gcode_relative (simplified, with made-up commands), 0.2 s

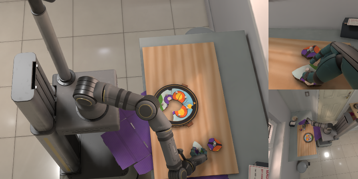R 526 -202 804, 8 74 -66, 99 -11 -1, 15, tips 13 20 104, 12 58 106, 5 37 62. Base. Camera 247 -712 2503, 0 44 -90, 100 -7 -3

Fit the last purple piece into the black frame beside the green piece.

G91 G1 X0.9 Y2.0 Z-2.9 A0.0 B0.0 C0.0 S8.5
M100 (thumb) 0.0 2.0 0.0
M100 (index) 0.0 -2.0 0.0
